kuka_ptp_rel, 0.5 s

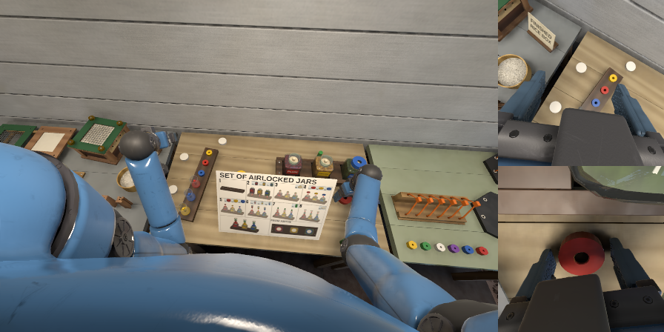R joints 14 20 63 0 -83 -34, 536 -328 15, 0 -1 -100, 35 -94 1, 76. L joints 30 -1 138 0 -95 0, 448 427 317, 58 33 -74, 50 -87 0, 94. Torso joints 828. Base. Camera 96 16 887, 49 12 -86, 24 -97 0

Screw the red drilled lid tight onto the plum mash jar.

R: PTP_REL {A1 0.02, A2 -0.17, A3 0.59, A4 0.00, A5 -0.42, A6 -0.03}
R: GRIP(52.5)
